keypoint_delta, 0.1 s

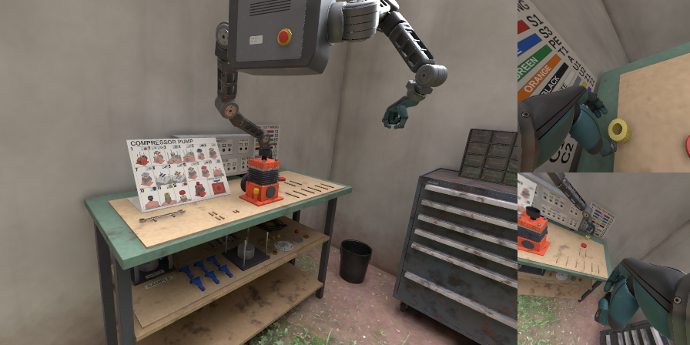R 538 43 1020, -1 100 0, -30 0 95, 7, tips 17 31 106, 18 62 107, 7 44 74, -10 40 66. L 81 347 1642, 0 100 0, -30 0 -95, 54, tips 15 -12 124, 24 -81 126, 7 -81 125, -10 -40 66. Base. Camera 425, 2 24 97, 100 -6 0

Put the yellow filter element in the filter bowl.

R500500500499500504502500496t500500500i500500500m500500499r500500500 L509515498501500505499500497t500500500i500501500m500501500r500500500 B500500500
